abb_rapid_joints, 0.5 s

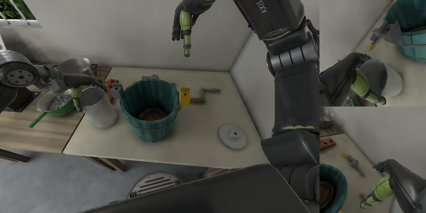R joints 99 39 -55 108 -106 112 -121, 462 -167 1096, 0 0 -100, 100 0 0, 96, tips 15 -12 123, 21 106 124, 4 106 125, -13 107 122, -28 104 102. L joints 66 55 -50 117 77 -78 15, 461 181 916, 0 0 -100, -77 64 0, 96, tips 16 17 120, 22 -109 122, 4 -106 125, -13 -102 121, -28 -102 104. Torso joints 304. Base. Camera 94 -16 1266, 60 -13 -79, -22 -98 0
T_ROB_R: MoveAbsJ [99.1,39.2,-54.6,107.6,-106.5,111.7,-121.4], vmax, fine, tool0;
T_ROB_R: g_MoveTo 96.0;
T_ROB_R: Set_thumb [14.9,-11.9,123.1];
T_ROB_R: Set_index [21.1,105.6,124.2];
T_ROB_R: Set_middle [3.9,106.2,125.3];
T_ROB_R: Set_ring [-12.6,106.7,121.6];
T_ROB_R: Set_little [-28.2,104.3,102.2];
T_ROB_L: MoveAbsJ [66.2,55.1,-50.0,116.6,76.6,-78.0,14.9], vmax, fine, tool0;
T_ROB_L: g_MoveTo 96.0;
T_ROB_L: Set_thumb [16.2,17.1,119.5];
T_ROB_L: Set_index [21.6,-109.1,122.5];
T_ROB_L: Set_middle [3.8,-105.6,125.3];
T_ROB_L: Set_ring [-12.6,-102.4,121.4];
T_ROB_L: Set_little [-28.5,-101.7,103.7];
Set_torso [304.4];
Set_base [0.0,0.0,0.0];

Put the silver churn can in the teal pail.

T_ROB_R: MoveAbsJ [99.1,39.2,-54.5,107.8,-106.4,111.7,-121.3], vmax, fine, tool0;
T_ROB_L: MoveAbsJ [68.3,54.6,-49.2,116.1,78.1,-79.9,15.1], vmax, fine, tool0;
T_ROB_L: g_MoveTo 93.6;
T_ROB_L: Set_thumb [14.3,-9.7,125.1];
T_ROB_L: Set_index [20.4,-84.0,128.3];
T_ROB_L: Set_middle [4.3,-93.5,126.3];
T_ROB_L: Set_ring [-12.6,-97.7,122.3];
T_ROB_L: Set_little [-28.3,-101.9,104.2];
